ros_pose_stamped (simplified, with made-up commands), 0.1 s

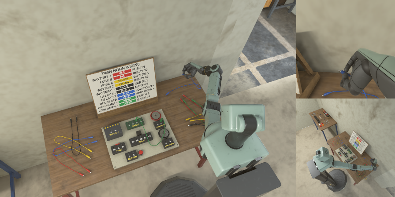R 791 -234 172, 10 67 -73, 99 -12 2, 0, tips 22 42 129, 25 65 131, 9 54 75, -14 52 67. Base. Camera -202 447 1574, 52 -21 -83, -34 -94 3
pose: {position: {x: 0.7910, y: -0.2339, z: 0.1725}, orientation: {x: -0.694, y: -0.621, z: -0.280, w: 0.235}}
gripper: {position: 0.0000}
thumb: {thumb_x: 0.0223, thumb_y: 0.0416, thumb_z: 0.1291}
index: {index_x: 0.0247, index_y: 0.0649, index_z: 0.1314}
middle: {middle_x: 0.0085, middle_y: 0.0544, middle_z: 0.0754}
ring: {ring_x: -0.0136, ring_y: 0.0521, ring_z: 0.0674}
base: {forward: 0.0000, left: 0.0000, turn_left: 0.000}

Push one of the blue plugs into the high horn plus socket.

pose: {position: {x: 0.7715, y: -0.2003, z: 0.1361}, orientation: {x: -0.672, y: -0.681, z: -0.211, w: 0.199}}
thumb: {thumb_x: 0.0228, thumb_y: 0.0511, thumb_z: 0.1245}
index: {index_x: 0.0267, index_y: 0.0543, index_z: 0.1249}
ring: {ring_x: -0.0136, ring_y: 0.0516, ring_z: 0.0678}
